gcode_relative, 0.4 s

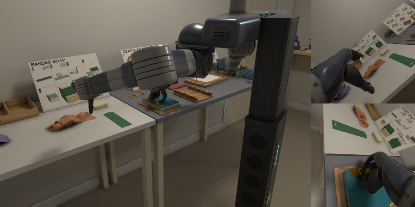R 496 -114 36, 4 3 -100, 80 60 6, 4, tips 10 34 106, 19 60 107, 6 45 63, -10 42 56, -22 42 51. L 473 361 223, 47 -28 -84, -72 43 -55, 96, tips 15 12 123, 21 -106 124, 4 -106 125, -13 -107 122, -28 -104 102. Base. Camera -331 941 583, 58 -73 -38, -79 -62 -2

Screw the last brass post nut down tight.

T1 G91 G1 X0.0 Y0.0 Z0.0 A0.0 B-0.1 C-0.3 S0.0
T1 M100 (thumb) 2.0 -0.1 -1.3
T1 M100 (ring) 0.5 1.5 -0.6
